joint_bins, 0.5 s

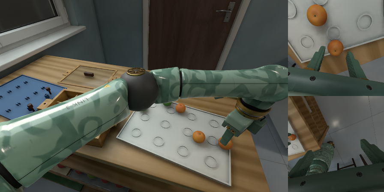R joints 136 52 -99 76 -131 143 149, 542 -384 303, 0 0 -100, 0 -100 0, 110. L joints 98 -11 -84 57 119 -113 -16, 543 -99 65, 0 0 -100, 86 -51 0, 50. Torso joints 216. Base. Head 26 41. Camera 197 37 457, 68 33 -66, 44 -90 0

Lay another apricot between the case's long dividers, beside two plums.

128 128 128 128 128 128 128 255 118 127 126 125 116 136 122 101 128 128 128 128 128 128
